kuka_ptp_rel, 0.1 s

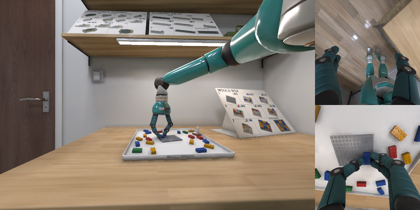R joints 121 96 -107 98 105 -72 -40, 490 -433 28, 0 2 -100, 46 89 1, 14, tips 0 -16 145, 12 15 146, -12 15 146. L joints 138 69 -84 103 -63 95 -26, 470 156 219, 0 0 -100, 0 -100 0, 126, tips 0 75 145, 12 -74 147, -12 -74 147. Torso joints 384. Base. Head -46 0. Camera 158 -65 160, 70 -72 0, -72 -70 0

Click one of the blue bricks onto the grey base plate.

R: GRIP(18.6)
